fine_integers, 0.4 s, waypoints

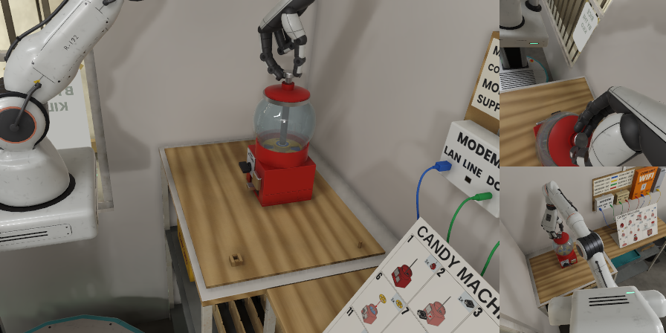R 668 89 361, 20 -26 -94, -57 75 -33, 26, tips 21 43 176, 33 89 177, 9 91 178, -14 57 90, -30 57 80. Base. Camera 248 -882 701, 28 81 -51, 95 -30 5
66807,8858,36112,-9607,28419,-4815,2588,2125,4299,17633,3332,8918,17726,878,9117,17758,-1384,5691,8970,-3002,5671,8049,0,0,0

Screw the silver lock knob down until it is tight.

66828,9061,36070,-1001,30866,-5124,1046,2274,5535,17317,3237,8548,17614,895,8567,17551,-1374,5811,8309,-2972,5787,7524,-11,-6,2
